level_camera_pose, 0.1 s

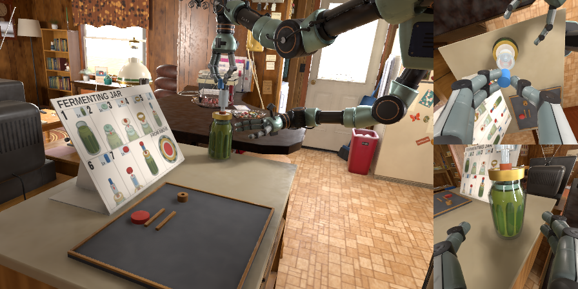R 129 293 1096, -93 23 -29, -30 0 95, 115, tips 0 -67 145, 12 65 147, -12 65 147. L 24 98 1056, 0 100 -1, 78 0 -63, 12, tips 0 15 145, 12 -14 146, -12 -15 147. Base. Camera 399, 2 31 95, 100 -6 0
R532573524407523471470500595115t500500500i500500500m500500500 L506524514500600499578500437012t500500500i500500500m500500500 B500500500

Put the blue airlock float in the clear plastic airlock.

Rt500499500i500501500 L506524514500600500578500437000t500494498i500505498m500505499
